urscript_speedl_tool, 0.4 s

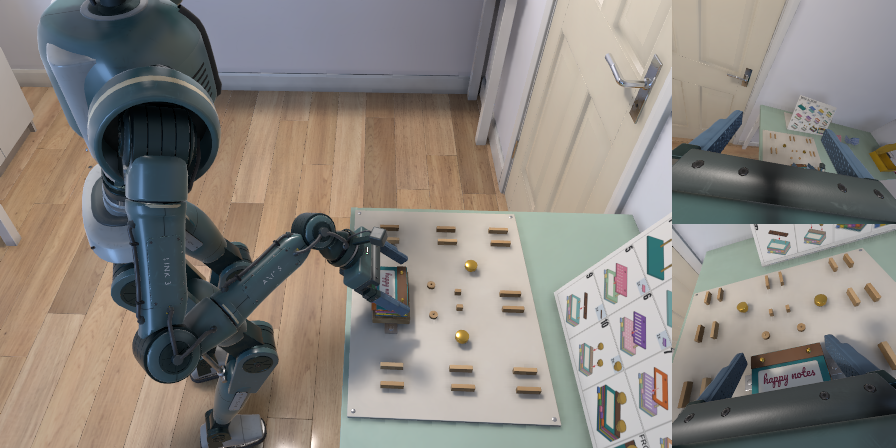R 108 860 655, 76 65 -4, -6 0 -100, 108. L 9 353 1074, 86 36 -36, -27 -27 -92, 110. Base. Camera 915, -1 73 68, 100 1 0

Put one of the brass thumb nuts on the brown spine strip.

speedl(in_tool([0.061, 0.035, 0.010, -0.06, -0.36, 0.14]), a=5) # right
rq_move(4) # right
speedl(in_tool([0.000, 0.000, 0.000, 0.00, 0.00, 0.00]), a=5) # left
rq_move(0) # left
set_base([0.000, 0.000, 0.000])
